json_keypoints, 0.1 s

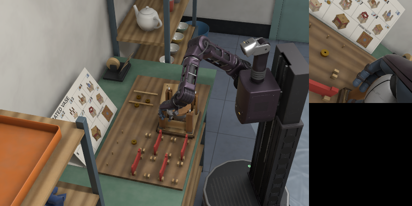R 484 46 168, -1 -1 -100, 78 -63 0, 20, tips 13 23 105, 20 56 105, 5 56 105, -9 34 56, -18 33 50. Base. Camera 643 1374 1468, -6 -74 -67, -99 12 -4
{"arm": {"points": [485.1, 47.6, 287.7, 468.1, 58.9, 167.8, 499.2, 33.7, 167.7], "thumb": [12.9, 23.0, 104.7], "index": [20.0, 55.7, 105.5], "middle": [4.8, 55.6, 105.1], "ring": [-8.6, 33.7, 55.5], "little": [-17.6, 33.1, 50.1]}, "base": [0.0, 0.0, 0.000]}

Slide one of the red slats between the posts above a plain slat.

{"arm": {"points": [520.2, 72.0, 262.2, 502.3, 81.3, 142.2, 538.1, 63.0, 142.2], "thumb": [13.0, 22.9, 104.7], "index": [20.0, 55.8, 105.5], "ring": [-8.7, 33.7, 55.4], "little": [-17.2, 33.1, 50.3]}, "base": [-0.1, 0.0, 0.000]}
